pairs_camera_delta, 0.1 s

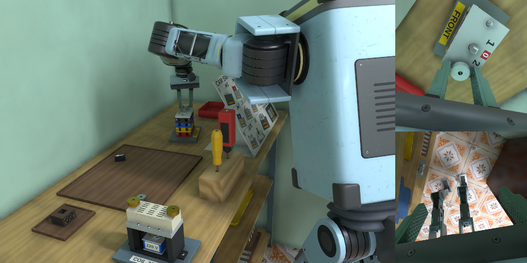R 508 -231 1168, 4 92 40, 98 -11 15, 110. L -48 -108 1400, 3 92 39, -99 9 -13, 32. Base. Camera 572, -4 -92 -39

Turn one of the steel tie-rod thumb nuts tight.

R: position x=+0 y=+0 z=+0 | L: position x=+0 y=+0 z=+0 rotation rx=-0.1 ry=-8.4 rz=-3.2 grip=+9
